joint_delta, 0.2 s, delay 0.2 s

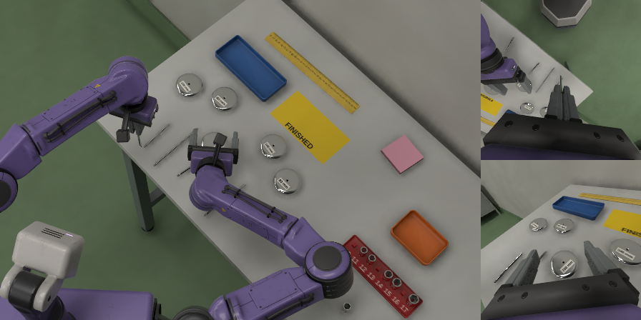R joints 108 68 56 126 2 63 74, 580 -262 913, 87 -2 -50, -3 -100 0, 86. L joints 129 -15 52 49 2 -104 64, 530 -90 1054, 0 0 -100, 28 96 0, 5. Torso joints 684. Camera -253 -291 2643, 41 -2 -91, 4 -100 4

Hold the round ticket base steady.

R440463489457429483572500 L501500500501500500500495
